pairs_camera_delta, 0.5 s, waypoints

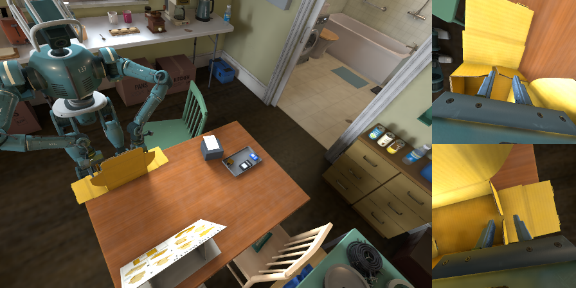R -627 161 1163, 9 85 53, -79 38 -48, 40. L -423 81 1260, -3 76 65, 61 53 -59, 38. Base. Camera 1147, 16 -63 -76

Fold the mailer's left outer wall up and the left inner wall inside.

R: position x=+9 y=+39 z=+25 rotation rx=+0.1 ry=+0.1 rz=+0.1 grip=-28 | L: position x=-2 y=+4 z=+8 rotation rx=+0.8 ry=-0.2 rz=+0.4 grip=+1 | base forward=+0 left=+0 turn_left=+0.0
